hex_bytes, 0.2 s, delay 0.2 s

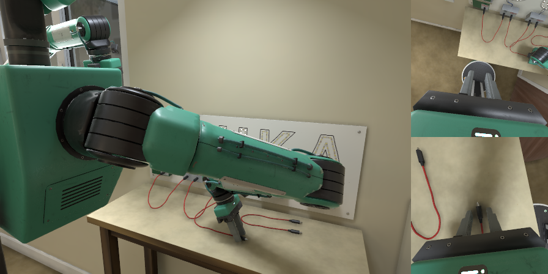R 113 514 763, 38 91 -19, -46 0 -89, 32. L -311 68 848, 7 98 19, 92 1 -40, 26. Camera 532, 0 23 97, 100 0 0

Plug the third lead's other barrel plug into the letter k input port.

7FE804802800800800FFF800800800800800800C41
